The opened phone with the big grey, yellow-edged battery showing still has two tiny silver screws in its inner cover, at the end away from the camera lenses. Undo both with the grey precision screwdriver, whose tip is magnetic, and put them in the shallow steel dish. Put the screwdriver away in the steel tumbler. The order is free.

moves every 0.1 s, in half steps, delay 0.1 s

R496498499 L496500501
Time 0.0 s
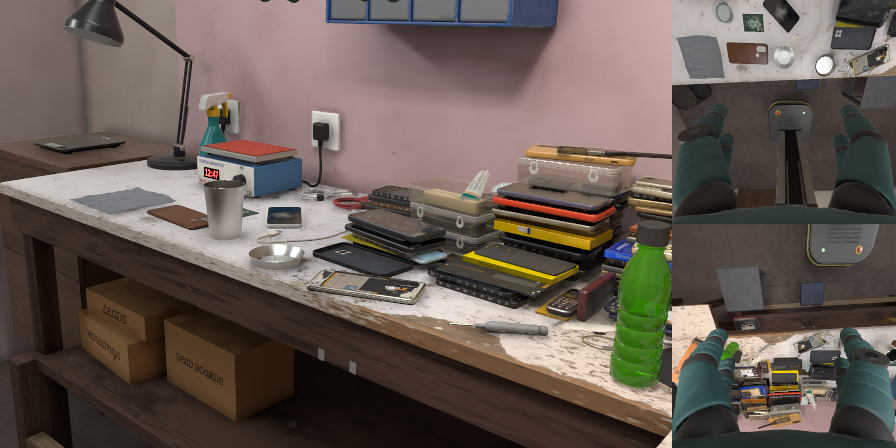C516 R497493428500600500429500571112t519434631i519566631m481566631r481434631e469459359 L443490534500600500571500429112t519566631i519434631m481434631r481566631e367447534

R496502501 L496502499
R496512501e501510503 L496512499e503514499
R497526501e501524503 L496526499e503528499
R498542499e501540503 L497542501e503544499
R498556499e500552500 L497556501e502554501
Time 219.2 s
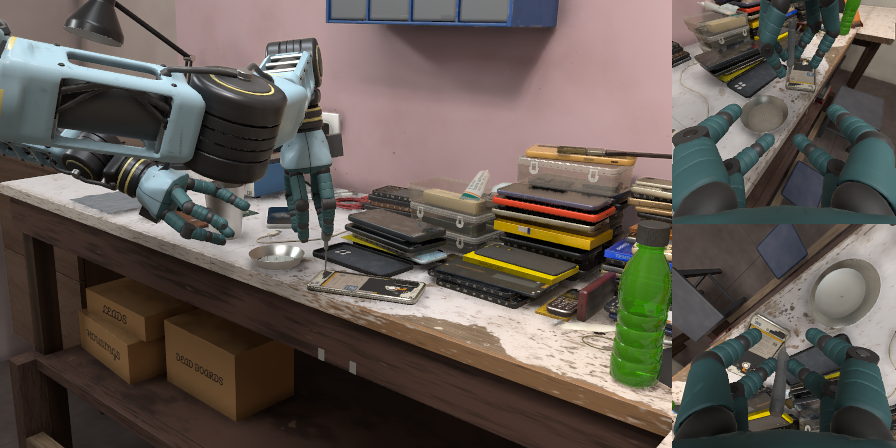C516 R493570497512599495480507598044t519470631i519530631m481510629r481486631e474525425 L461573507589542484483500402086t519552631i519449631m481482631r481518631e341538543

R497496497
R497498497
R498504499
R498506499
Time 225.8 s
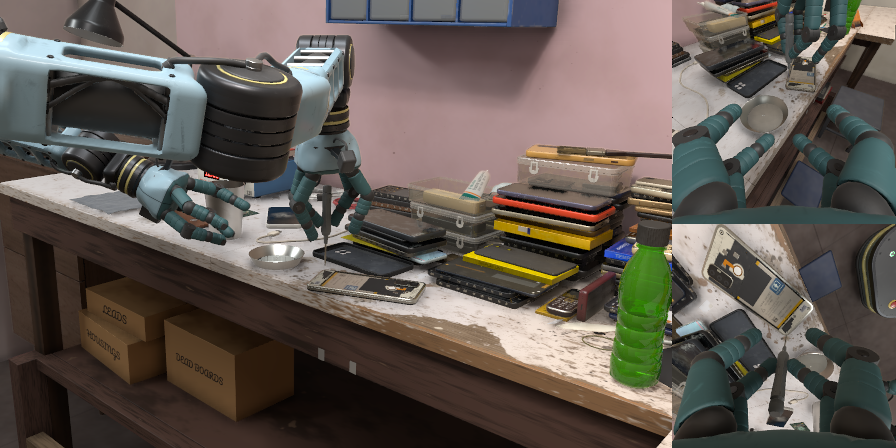C516 R498568494504599512403507476044t519470631i519530631m481510629r481486631e479522413 L461573507589542484483500402086t519552631i519449631m481482631r481518631e341538543

R473500516500646500500
R475500521500646500500
R481500523500646500500
R482500526500642500500
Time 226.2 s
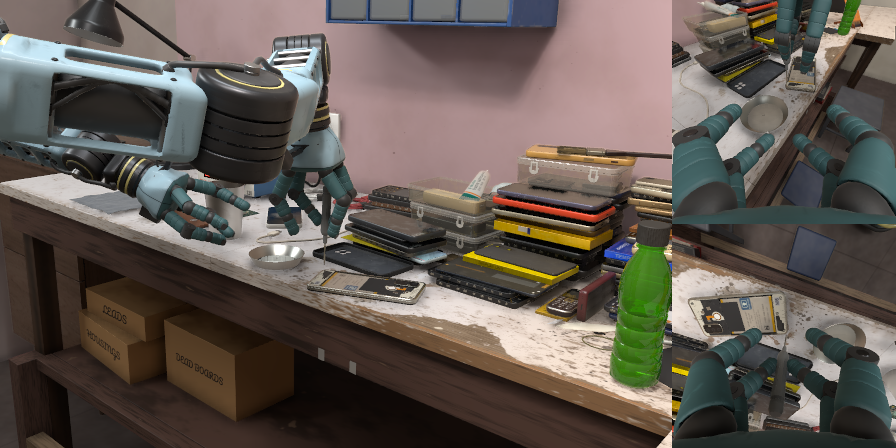C516 R494569496511599505413507550044t519470631i519530631m481510629r481486631e477523417 L461573507589542484483500402086t519552631i519449631m481482631r481518631e341538543

R487500523501624498500
R491500520501600498500
R496500511501564498500
hold
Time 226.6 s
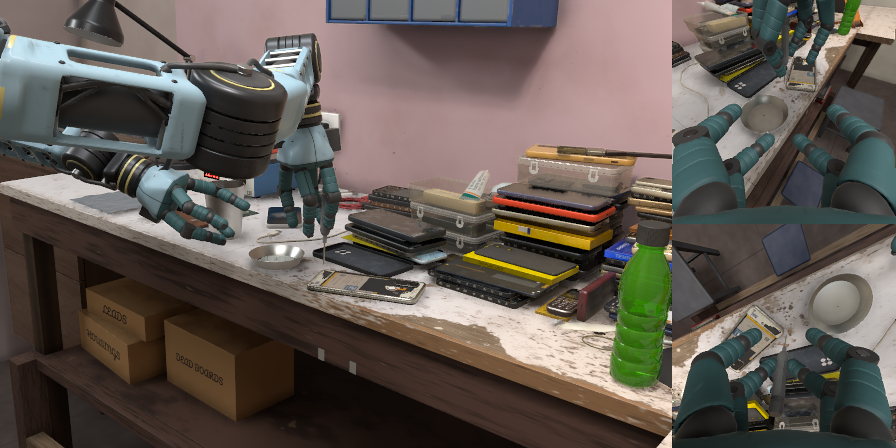C516 R492569499512599498460507591044t519470631i519530631m481510629r481486631e474524426 L461573507589542484483500402086t519552631i519449631m481482631r481518631e341538543

R498500499500514500500
hold
hold
hold
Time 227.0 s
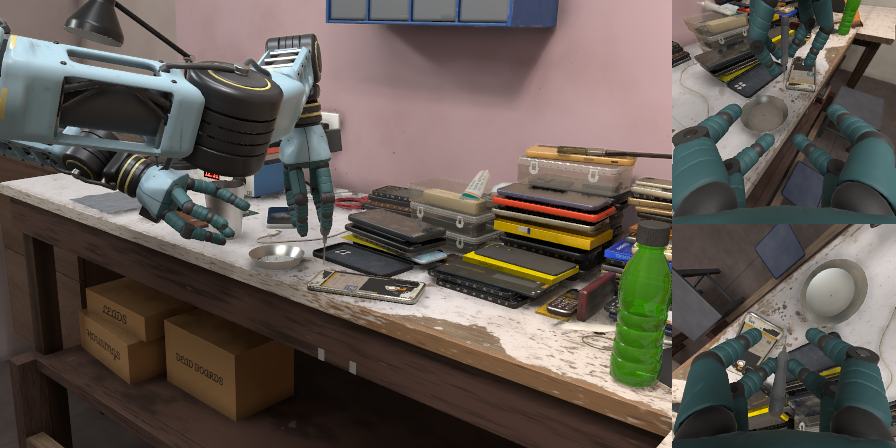C516 R492569500511599495480507598044t519470631i519530631m481510629r481486631e473524428 L461573507589542484483500402086t519552631i519449631m481482631r481518631e341538543

R499500491498500499500
R500500483
R501500479499500497500
R500500481
R500500489
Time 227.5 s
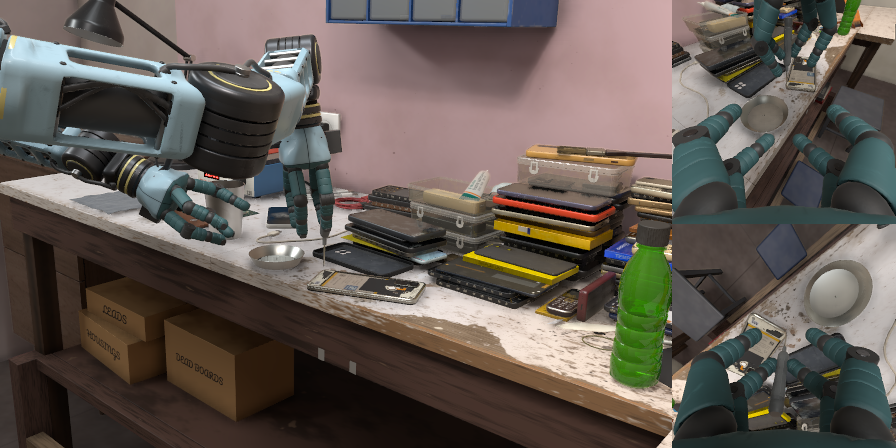C516 R492569498512599494480508598044t519470631i519530631m481510629r481486631e474524426 L461573507589542484483500402086t519552631i519449631m481482631r481518631e341538543

R500502494
R499502497
R499502497
R499504497
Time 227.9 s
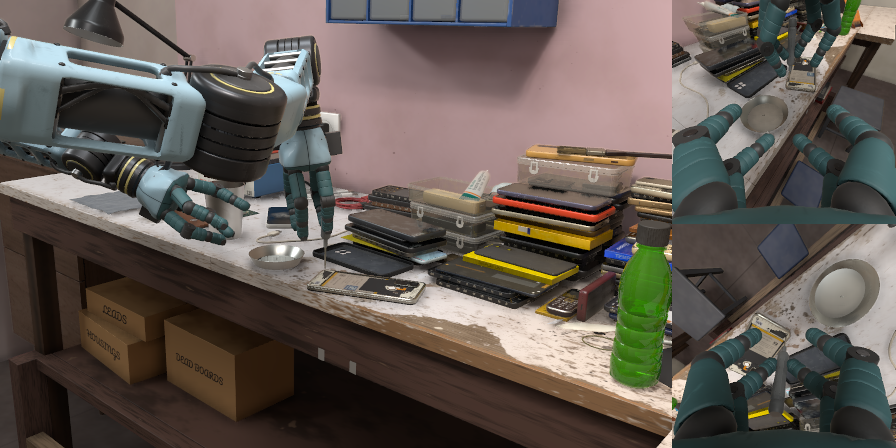C516 R492570497512599494480508598044t519470631i519530631m481510629r481486631e474524425 L461573507589542484483500402086t519552631i519449631m481482631r481518631e341538543

R498506499
hold
hold
hold
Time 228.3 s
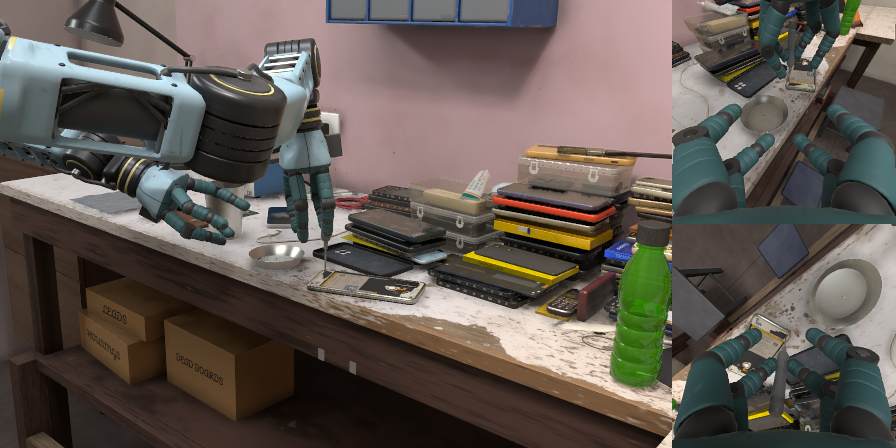C516 R492570497512599494480508598044t519470631i519530631m481510629r481486631e474525425 L461573507589542484483500402086t519552631i519449631m481482631r481518631e341538543

R499502497
hold
hold
hold
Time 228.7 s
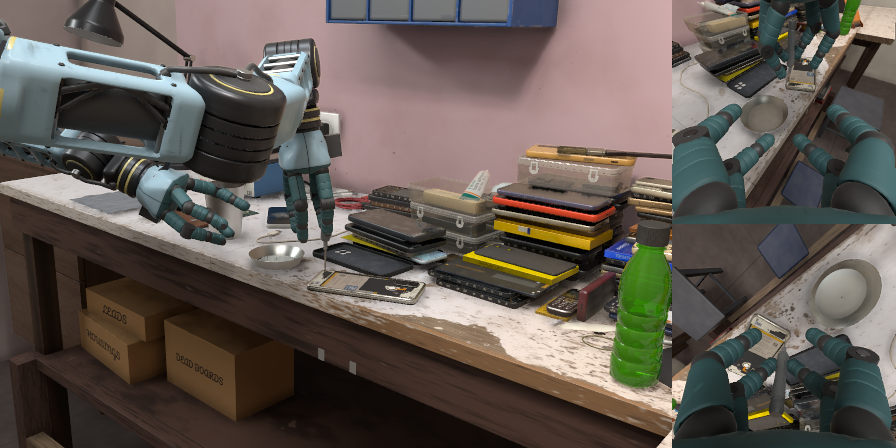C516 R492570497513599494480508598044t519470631i519530631m481510629r481486631e474525425 L461573507589542484483500402086t519552631i519449631m481482631r481518631e341538543

R498498499
R498494499
R501492498
hold
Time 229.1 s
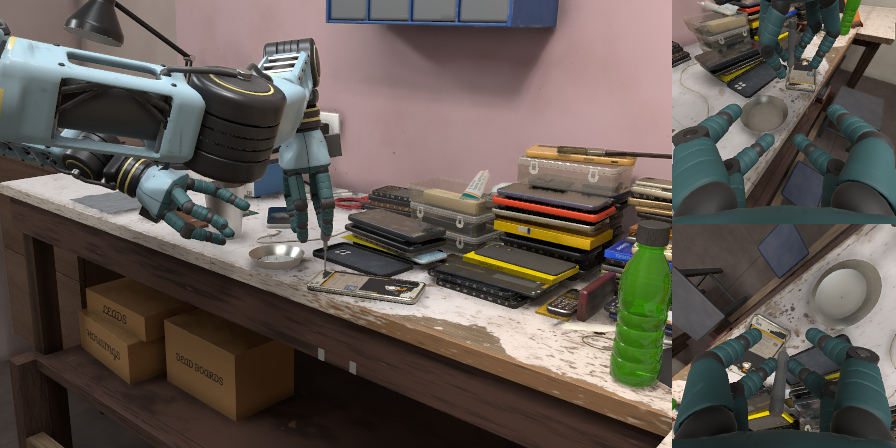C516 R492570497513599494480508598044t519470631i519530631m481510629r481486631e474525425 L461573507589542484483500402086t519552631i519449631m481482631r481518631e341538543

R501496498
R499500497
R498504499
R498506499
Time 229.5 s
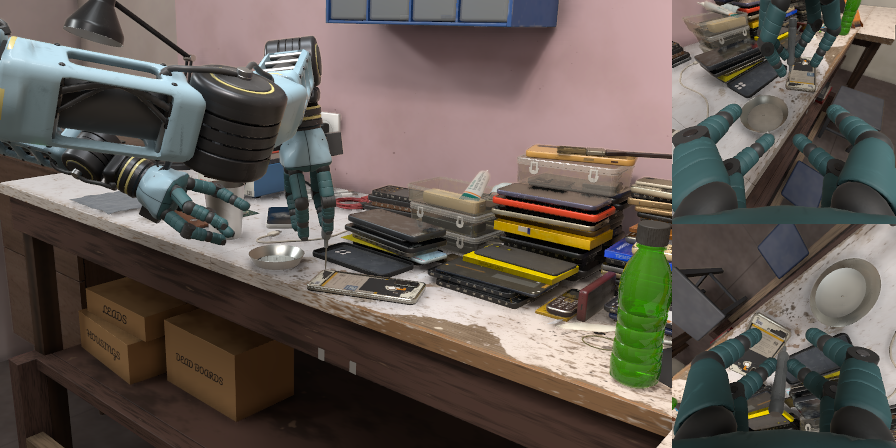C516 R493570497512599494480508598044t519470631i519530631m481510629r481486631e474524425 L461573507589542484483500402086t519552631i519449631m481482631r481518631e341538543

R498506499
hold
hold
hold
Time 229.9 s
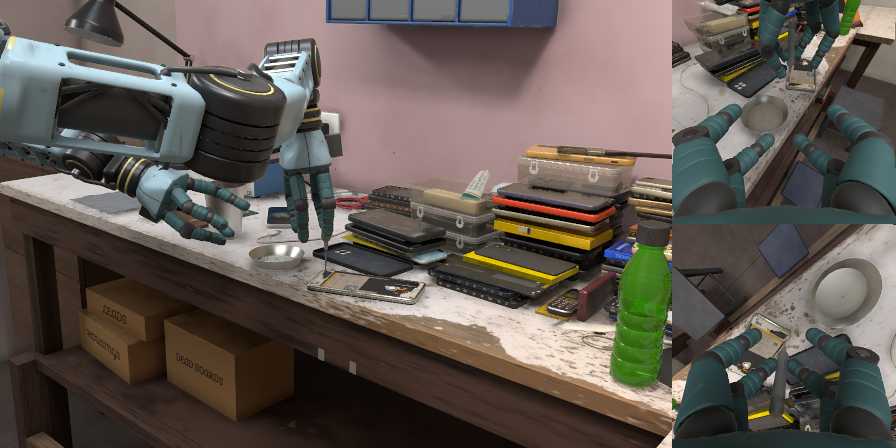C516 R493570497513599494480508598044t519470631i519530631m481510629r481486631e474525425 L461573507589542484483500402086t519552631i519449631m481482631r481518631e341538543

R499504497499498502500
R499504496499486502500
R500504494499470502500
R502504490500450500500
R502502488500434500500
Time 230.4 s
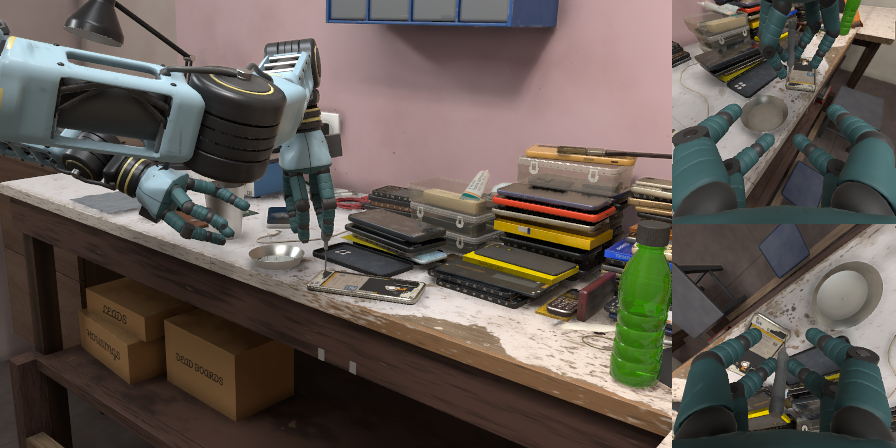C516 R493570497513599495475508596044t519470631i519530631m481510629r481486631e475525424 L461573507589542484483500402086t519552631i519449631m481482631r481518631e341538543

R504502484500424500500
R505502485500422500500
R505504487499432502500
R503504491499448502500
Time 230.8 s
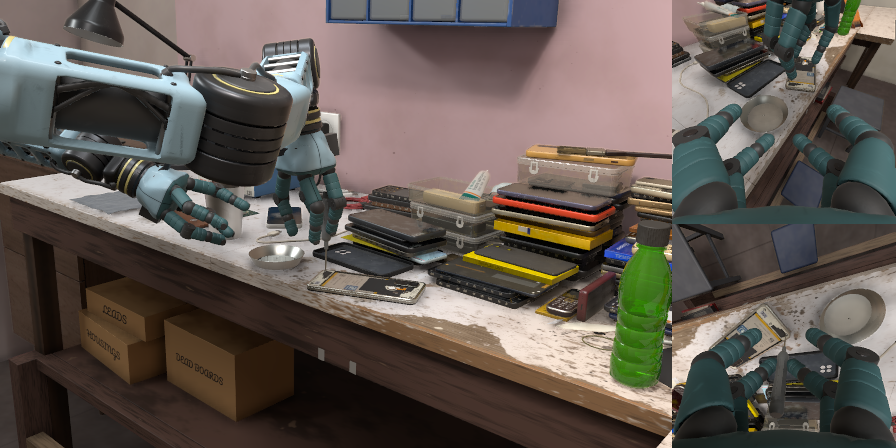C516 R493570495514599500442508581044t519470631i519530631m481510629r481486631e476524420 L461573507589542484482500402086t519552631i519449631m481482631r481518631e341538543

R500502494497468501500
hold
R499504497500492500500
hold
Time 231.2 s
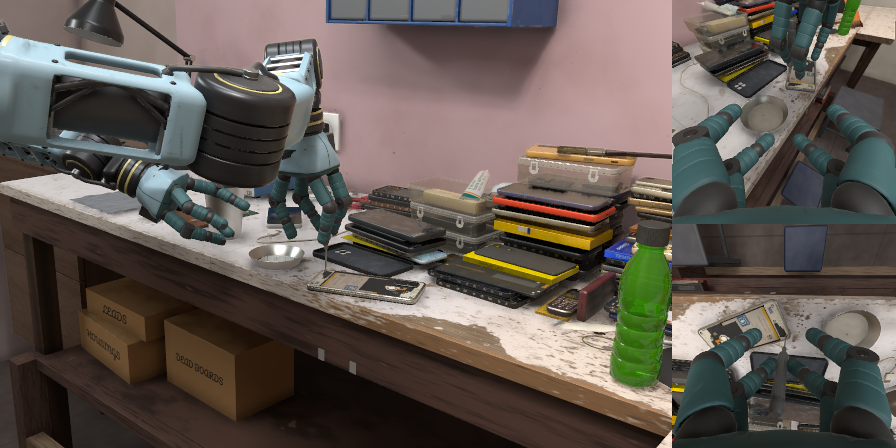C516 R494570494513599503426508567044t519470631i519530631m481510629r481486631e477524417 L461573507589542484483500402086t519552631i519449631m481482631r481518631e341538543

hold
hold
R501504498498488499500
R503504497498474499500
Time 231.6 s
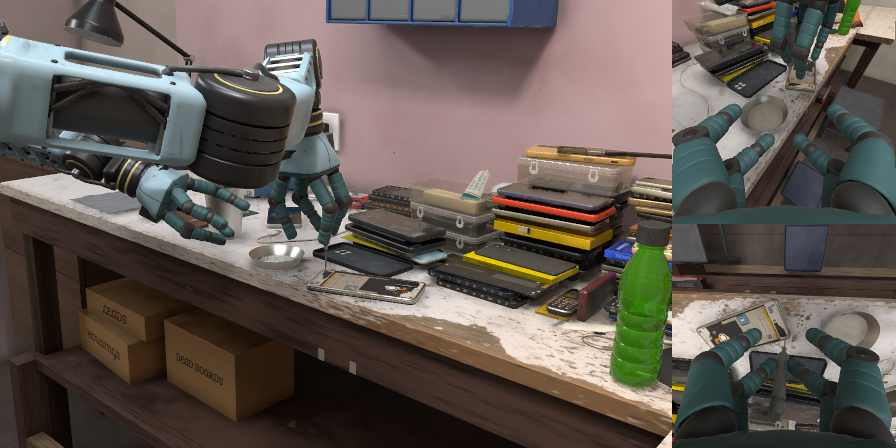C516 R494570494513599503424508565044t519470631i519530631m481510629r481486631e477524417 L461573507589542484483500402086t519552631i519449631m481482631r481518631e341538543

R506504494498452499500
R508504490499436502500
R510502491499424502500
R512502491499420502500
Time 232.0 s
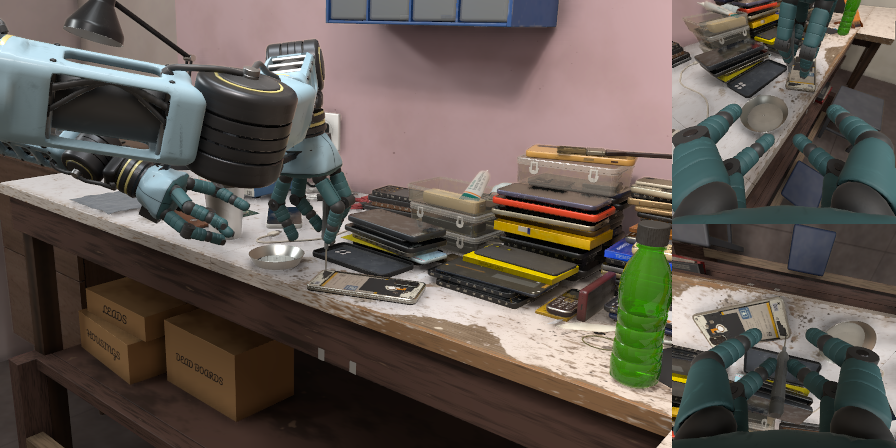C516 R495570494513599505413509549044t519470631i519530631m481509629r481486631e478524415 L461573507589542484483500402086t519552631i519449631m481482631r481518631e341538543

R513502494500418500500
R513502494500418500500
R512502496500422500500
R510502497500430500500
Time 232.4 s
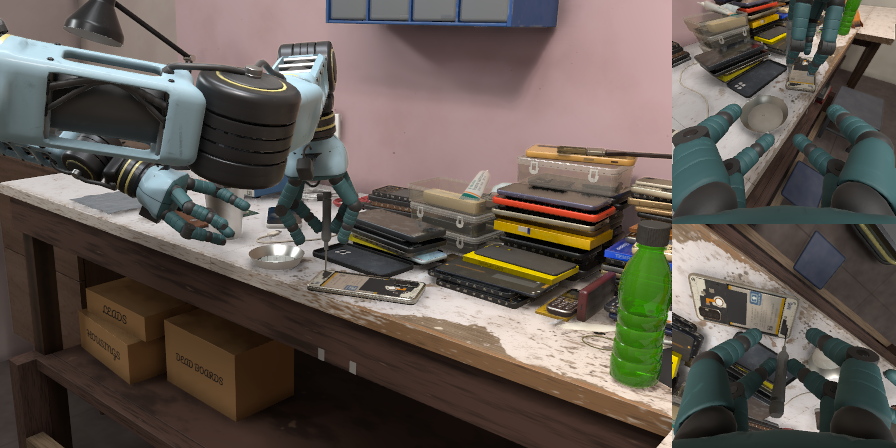C516 R497571493509599510401508508044t519470631i519530631m481510629r481486631e479523412 L461573507589542484483500402086t519552631i519449631m481482631r481518631e341538543

R507502498500450500500
hold
hold
hold
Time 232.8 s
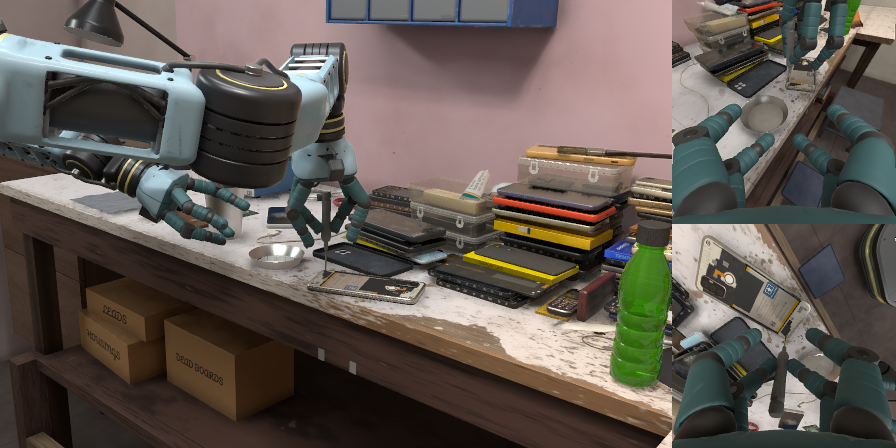C516 R498571493505599513403508477044t519470631i519530631m481510629r481486631e479523411 L461573507589542484483500402086t519552631i519449631m481482631r481518631e341538543

hold
hold
hold
R499496497500500500500
R499492496502500501500
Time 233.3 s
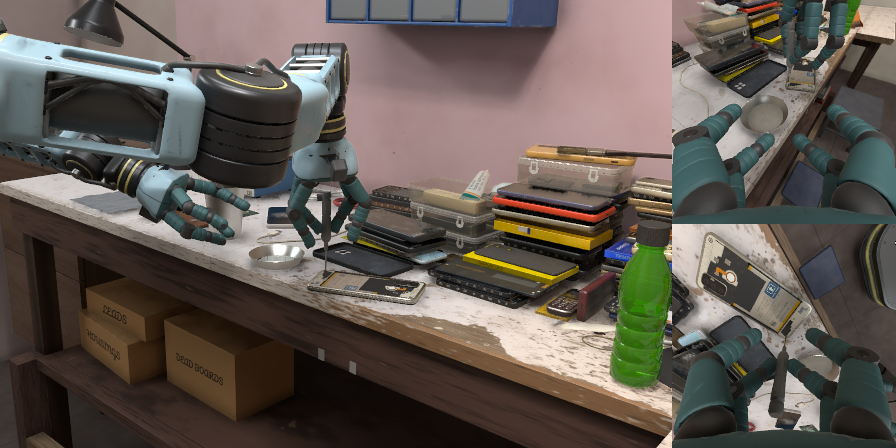C516 R498571493505599513403508476044t519470631i519530631m481510629r481486631e479523411 L461573507589542484483500402086t519552631i519449631m481482631r481518631e341538543

R499488497
R499486497503504499500
R494486500503522499500
R489490502500548500500
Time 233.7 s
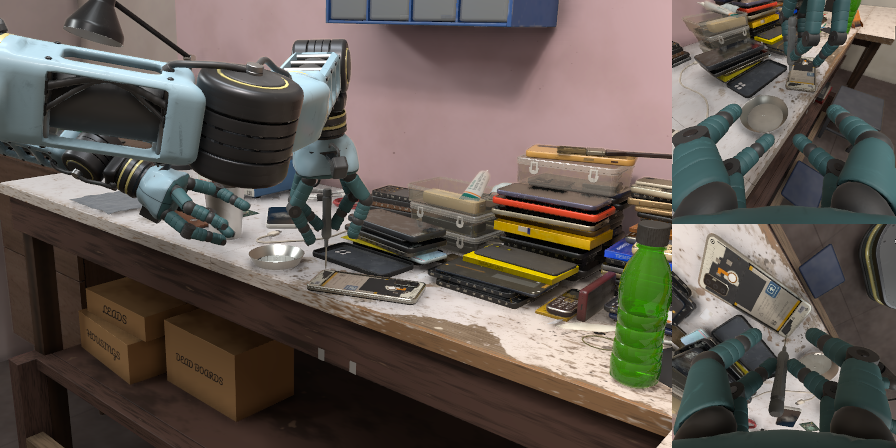C516 R498569493505599514403508477044t519470631i519530631m481510629r481486631e479523410 L461573507589542484483500402086t519552631i519449631m481482631r481518631e341538543

R481494506500584500500
R476498513500614500500
R474500518500636500500
R473500522500646500500
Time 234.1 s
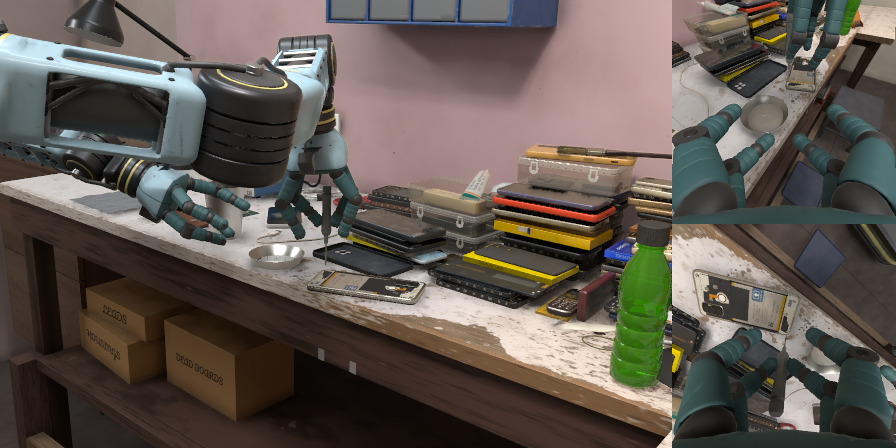C516 R496569494511599510402508520044t519470631i519530631m481510629r481486631e479523412 L461573507589542484483500402086t519552631i519449631m481482631r481518631e341538543

R478500526500650500500
R481500529500646500500
R486500527501628498500
R490500522501602498500
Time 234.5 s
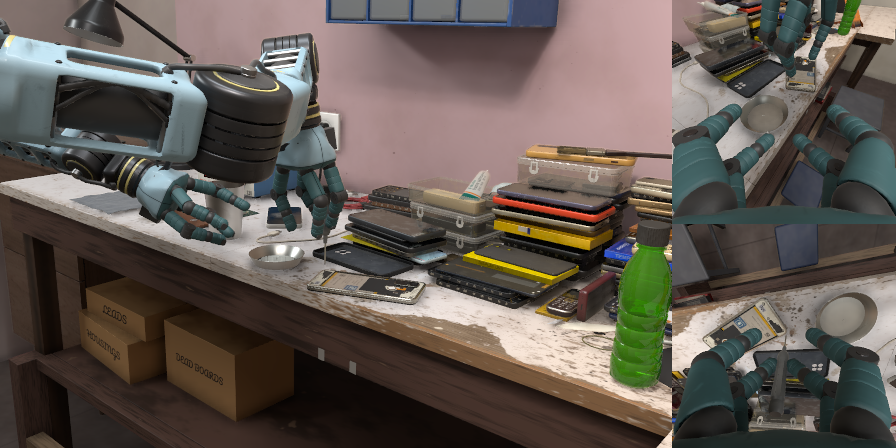C516 R493569497514599501438508578044t519470631i519530631m481510629r481486631e476524421 L461573507589542484483500402086t519552631i519449631m481482631r481518631e341538543

R493502512501566498500
hold
hold
R498500499
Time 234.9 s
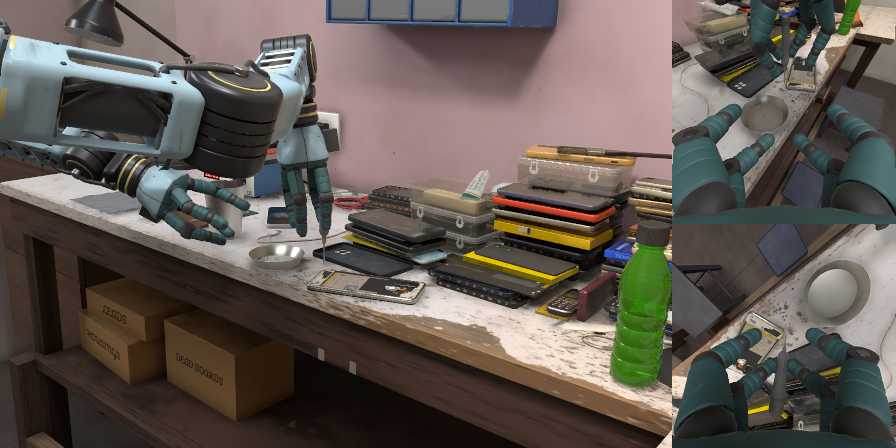C516 R492569500514599494479509597044t519470631i519530631m481510629r481486631e473524427 L461573507589542484483500402086t519552631i519449631m481482631r481518631e341538543

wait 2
R501498492502500501500
R502498484
R503500480
R502502482
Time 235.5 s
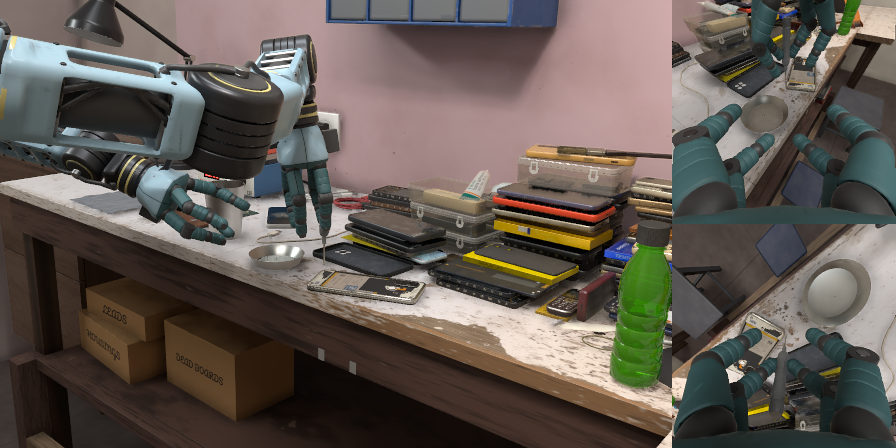C516 R492569499514599495480508598044t519470631i519530631m481510629r481486631e474524427 L461573507589542484483500402086t519552631i519449631m481482631r481518631e341538543

hold
hold
R499502497499502502500
hold
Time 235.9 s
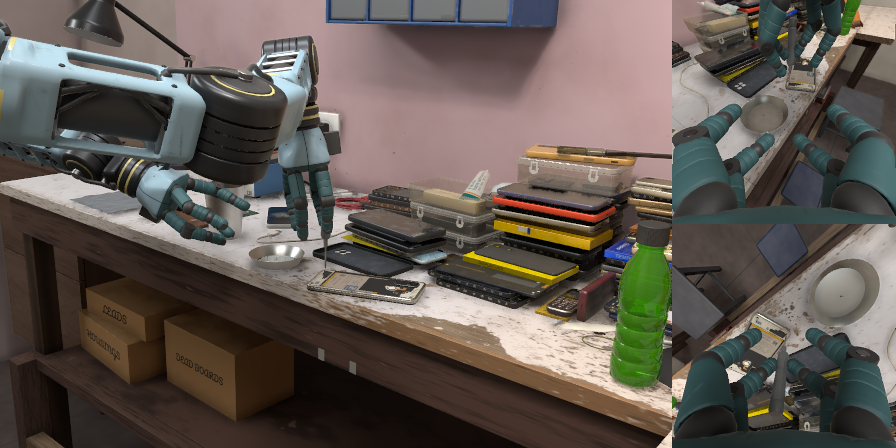C516 R492570497514599495480508598044t519470631i519530631m481510629r481486631e474525424 L461573507589542484483500402086t519552631i519449631m481482631r481518631e341538543

R498504499
R498506499500500500500
hold
hold
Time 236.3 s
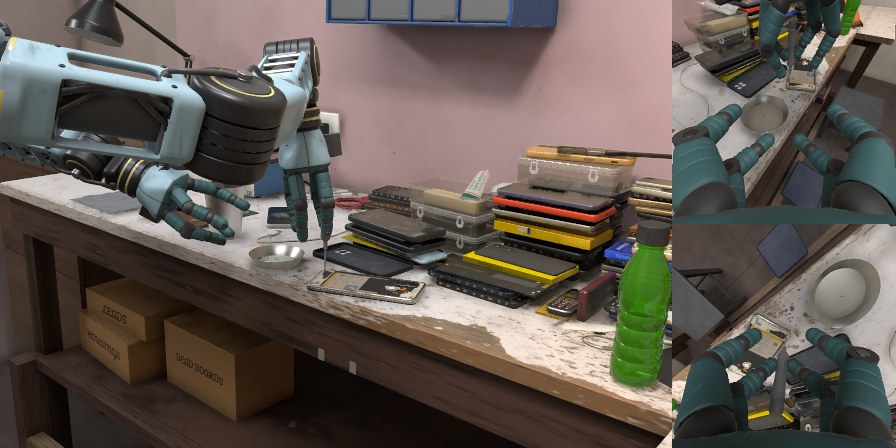C516 R492570497513599495481508598044t519470631i519530631m481510629r481486631e474525425 L461573507589542484483500402086t519552631i519449631m481482631r481518631e341538543

hold
R499498497
R499494497
hold
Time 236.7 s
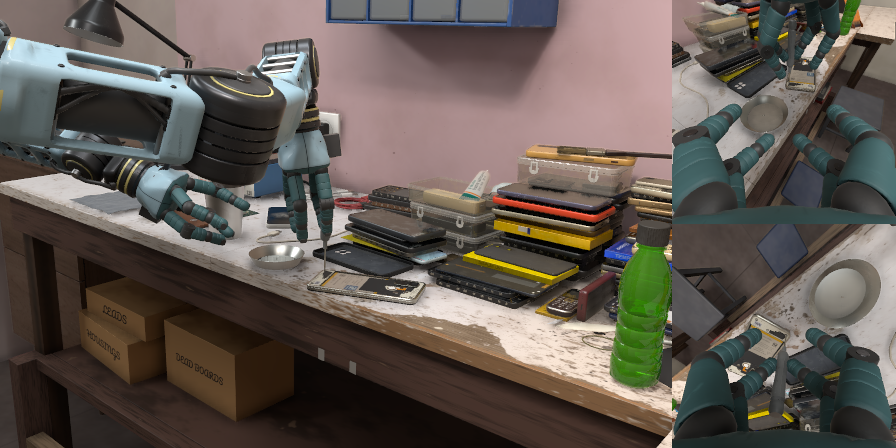C516 R492570497513599495481508598044t519470631i519530631m481510629r481486631e474525425 L461573507589542484483500402086t519552631i519449631m481482631r481518631e341538543

R499494497
R499496497
R499500497
R498504499
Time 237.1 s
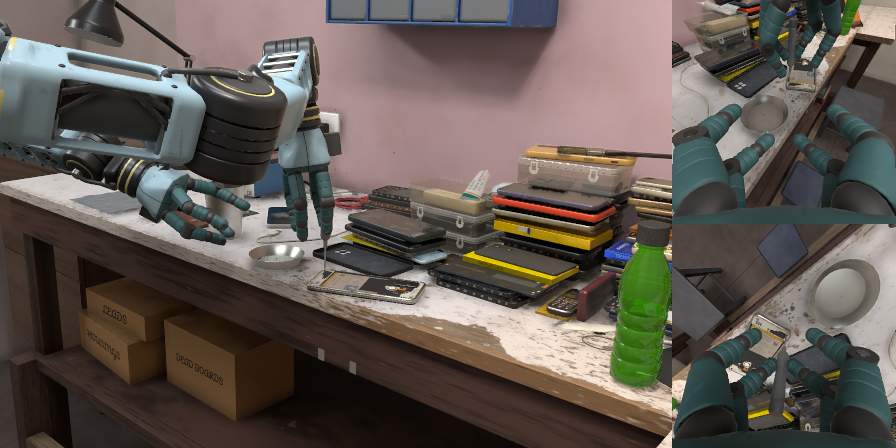C516 R492570497513599495481508598044t519470631i519530631m481510629r481486631e474525425 L461573507589542484483500402086t519552631i519449631m481482631r481518631e341538543

R498506499
R498506499
hold
hold
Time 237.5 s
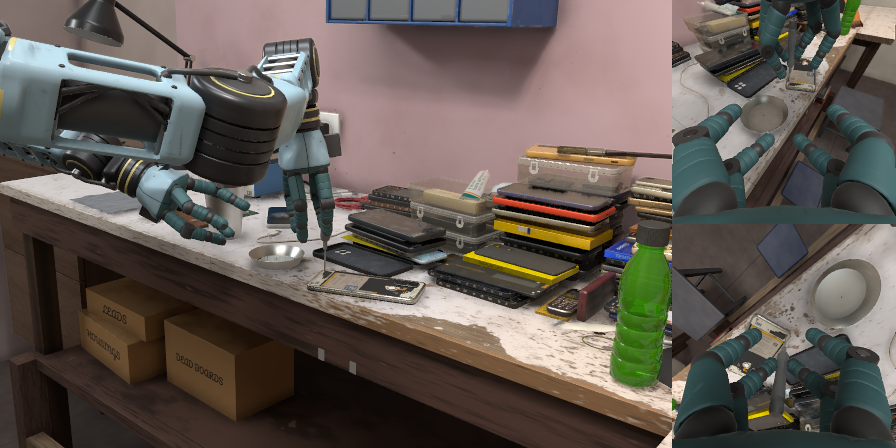C516 R492570497513599495481508598044t519470631i519530631m481510629r481486631e474525425 L461573507589542484483500402086t519552631i519449631m481482631r481518631e341538543

R499498497501500498500
R499494497
hold
R500494500
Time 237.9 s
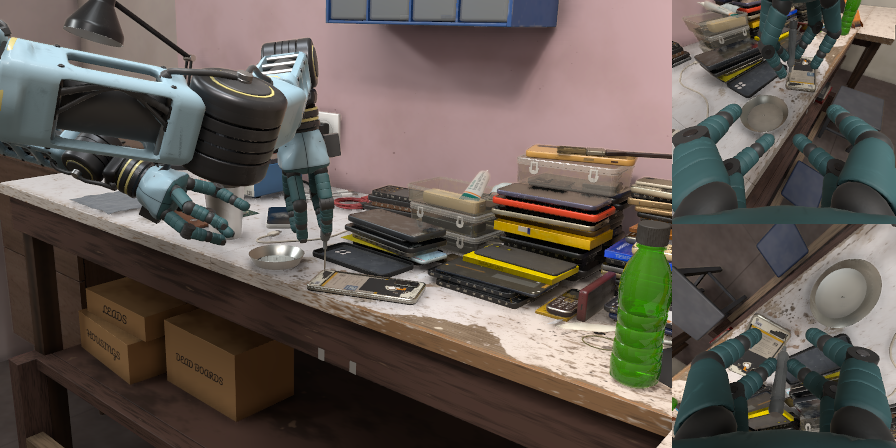C516 R492570497514599495481508598044t519470631i519530631m481510629r481486631e474525424 L461573507589542484483500402086t519552631i519449631m481482631r481518631e341538543

hold
R498498499
R498502499
R499506497
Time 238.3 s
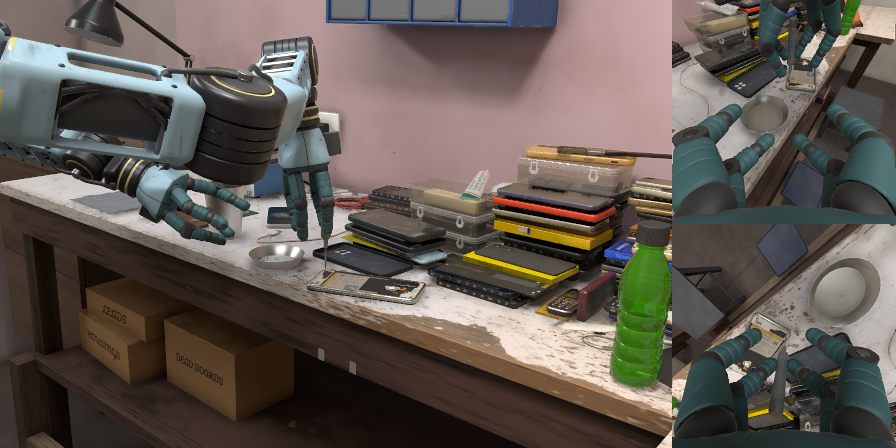C516 R492570497514599495481508598044t519470631i519530631m481510629r481486631e474525424 L461573507589542484483500402086t519552631i519449631m481482631r481518631e341538543

R499506497
hold
hold
hold
R498502499
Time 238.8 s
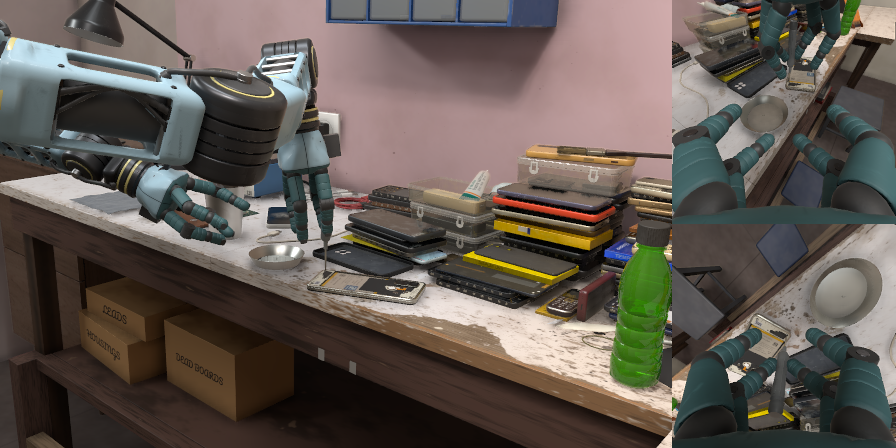C516 R492571497514599495481508598044t519470631i519530631m481510629r481486631e474525424 L461573507589542484483500402086t519552631i519449631m481482631r481518631e341538543

R498504499500498500500
R499504497500488500500
R500504494500476500500
R501504492500458500500
R502504488500446500500
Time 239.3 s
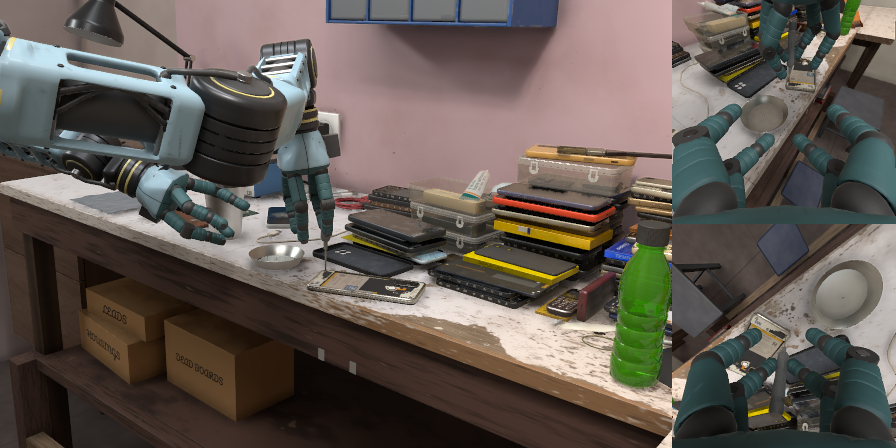C516 R492571497515599496476508597044t519470631i519530631m481510629r481486631e475525424 L461573507589542484483500402086t519552631i519449631m481482631r481518631e341538543

R502504488500438500500
R503504486499436502500
R505504487497434501500
R506504489497434501500
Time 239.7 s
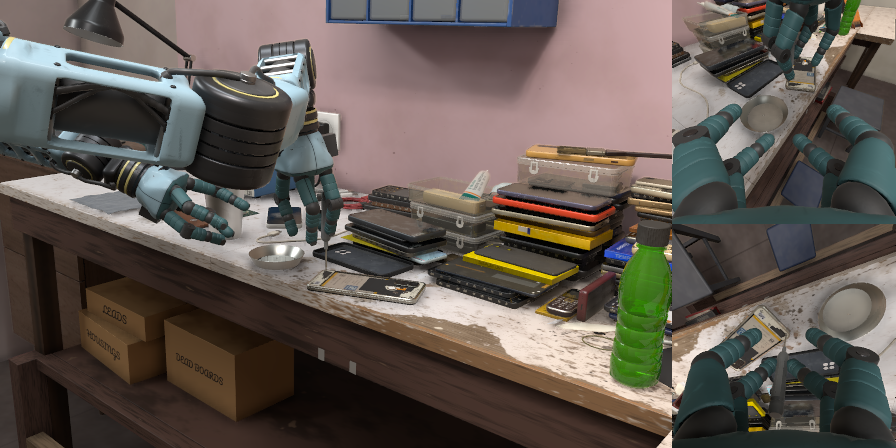C516 R493571496516599501449508586044t519470631i519530631m481509629r481486631e476525420 L461573507589542484482500402086t519552631i519449631m481482631r481518631e341538543

R506502489500432500500
R506502489500436500500
R505502491500446500500
R505502493499462502500
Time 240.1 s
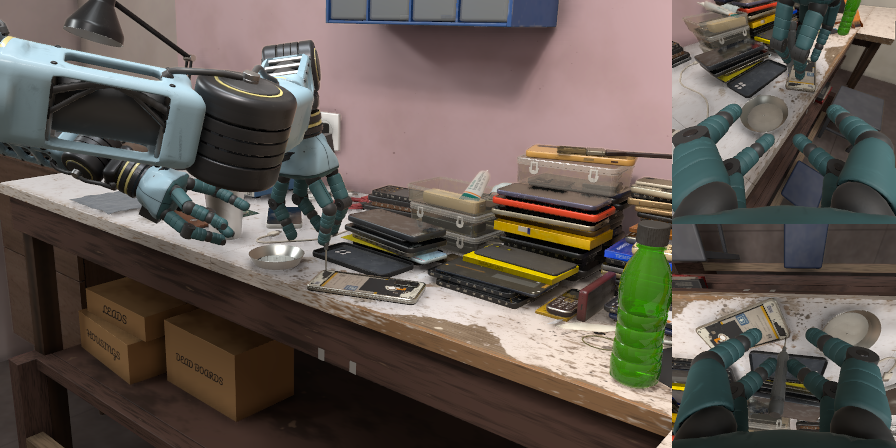C516 R494571494515599506422508563044t519470631i519530631m481509629r481486631e478525415 L461573507589542484482500402086t519552631i519449631m481482631r481518631e341538543

R501502496499478502500
R501502498
hold
hold
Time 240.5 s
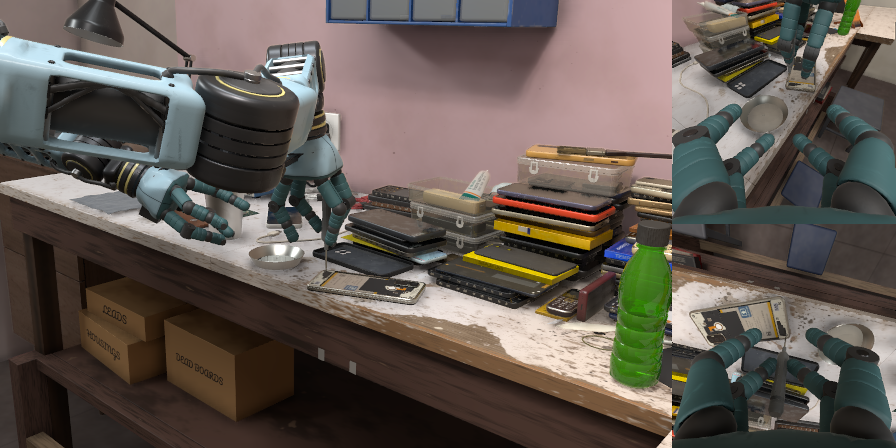C516 R495571494513599508413508549044t519470631i519530631m481509629r481486631e478525414 L461573507589542484483500402086t519552631i519449631m481482631r481518631e341538543

hold
R501502498500486500500
R501502496498472499500
R506502494498452499500
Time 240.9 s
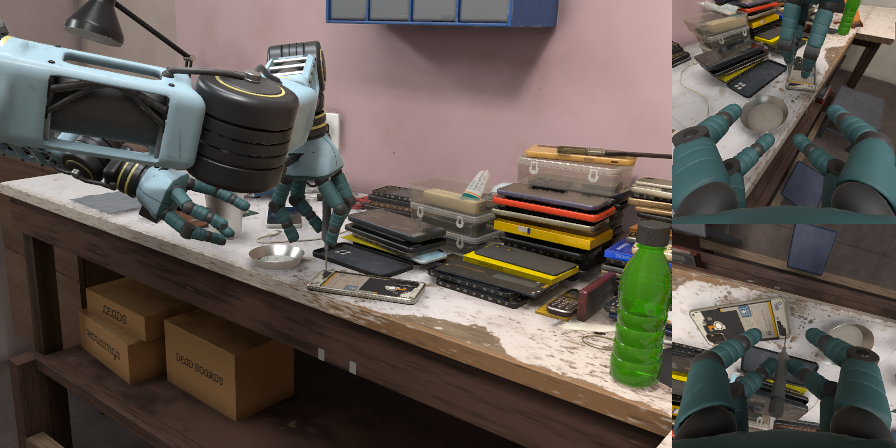C516 R495571494513599508412507548044t519470631i519530631m481509629r481486631e478525414 L461573507589542484483500402086t519552631i519449631m481482631r481518631e341538543

R509502493500436500500
R511502493500424500500
R513502494500418500500
R514502497500416500500
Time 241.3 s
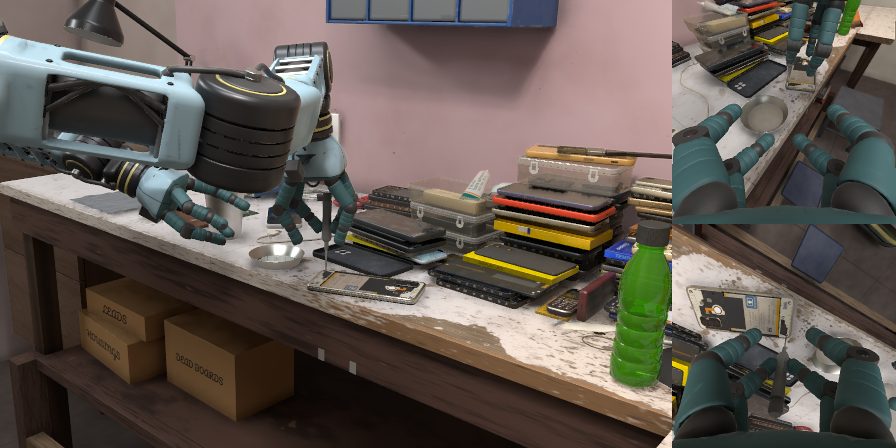C516 R496571493510599511402508520044t519470631i519530631m481509629r481486631e479524411 L461573507589542484483500402086t519552631i519449631m481482631r481518631e341538543

R513502498500416500500
R515502499500418500500
R513502500500420500500
R510502502498430499500
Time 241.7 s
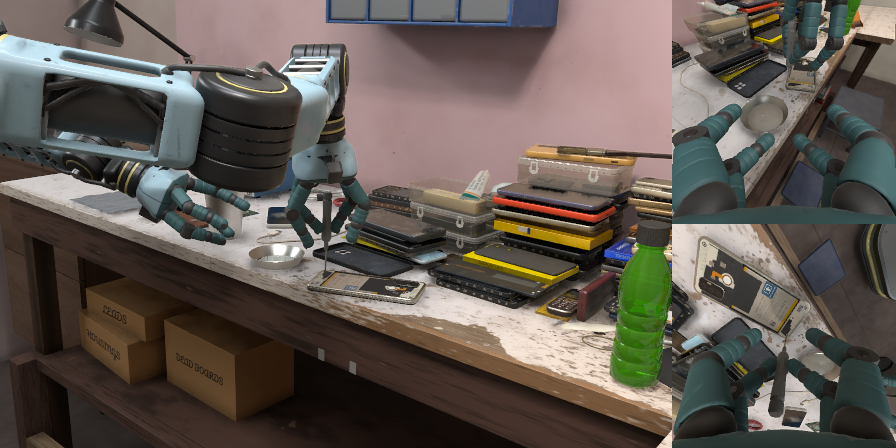C516 R498571493504599515403508476044t519470631i519530631m481509629r481486631e479524410 L461573507589542484483500402086t519552631i519449631m481482631r481518631e341538543

R508502503498446499500
R504502501498466499500
R503502499500482500500
hold
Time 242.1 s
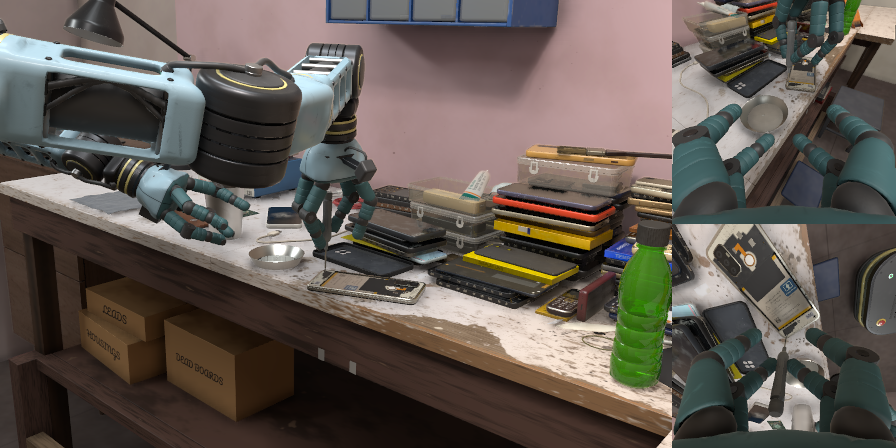C516 R500571493500599515416508447044t519470631i519530631m481509629r481486631e479523412 L461573507589542484483500402086t519552631i519449631m481482631r481518631e341538543

hold
R498502499
hold
hold
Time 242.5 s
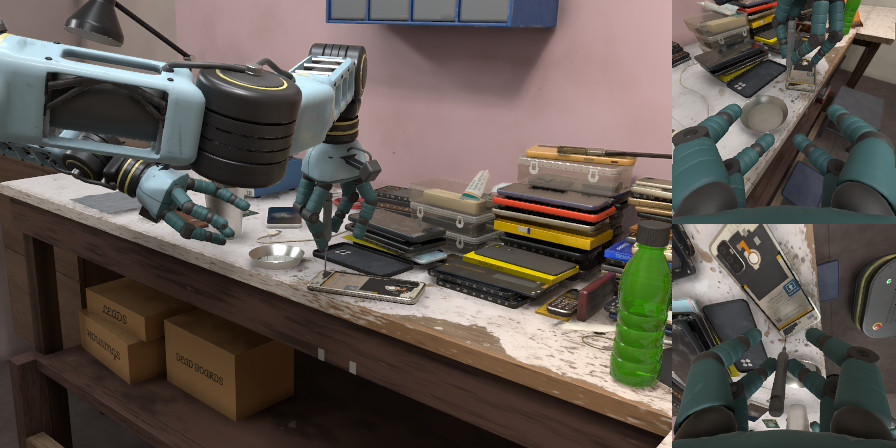C516 R500571493499599515417508444044t519470631i519530631m481509629r481486631e479523411 L461573507589542484483500402086t519552631i519449631m481482631r481518631e341538543

hold
R499496497
R499492497
R499486497
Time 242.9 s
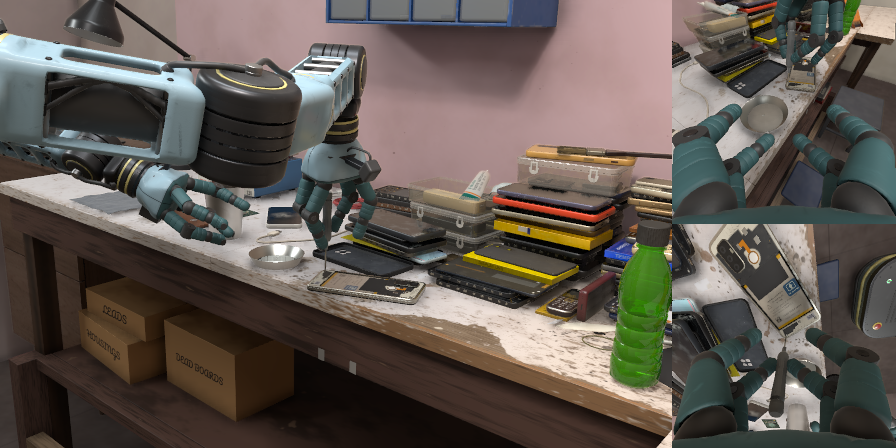C516 R500571493499599515417508444044t519470631i519530631m481510629r481486631e479523412 L461573507589542484483500402086t519552631i519449631m481482631r481518631e341538543

R496484499
R493482495
R491484495
R491488495
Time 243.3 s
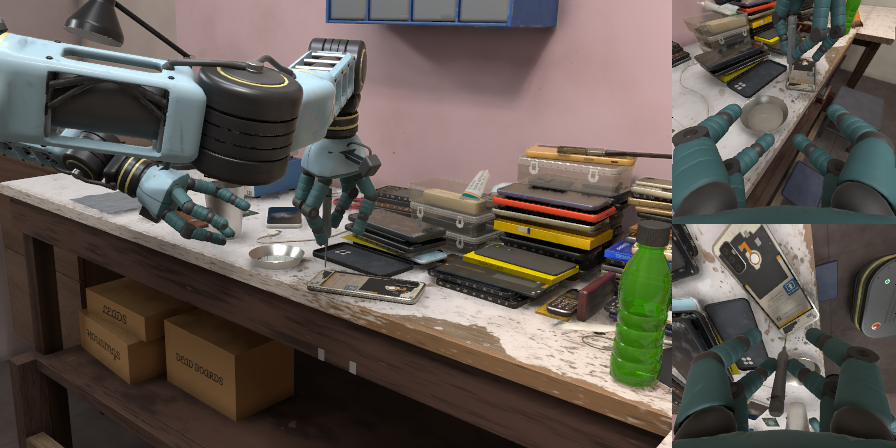C516 R500569493499599515417508444044t519470631i519530631m481510629r481486631e479522411 L461573507589542484483500402086t519552631i519449631m481482631r481518631e341538543

hold
hold
hold
hold
R499498502498500499500
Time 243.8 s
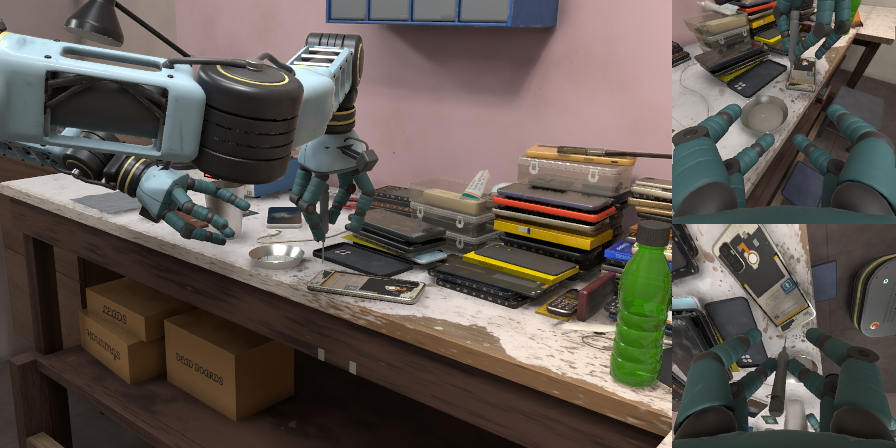C516 R499568493499599515417508444044t519470631i519530631m481510629r481486631e479522411 L461573507589542484483500402086t519552631i519449631m481482631r481518631e341538543

R501500503497500497500
R503506503
R503512503
R502514501
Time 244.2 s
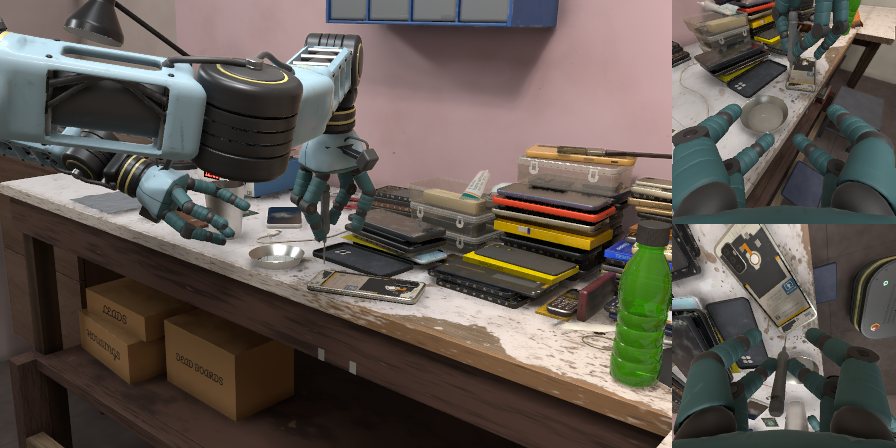C516 R499568493500599514418508444044t519470631i519530631m481510629r481486631e479522412 L461573507589542484483500402086t519552631i519449631m481482631r481518631e341538543

hold
R498506499
hold
R498504499
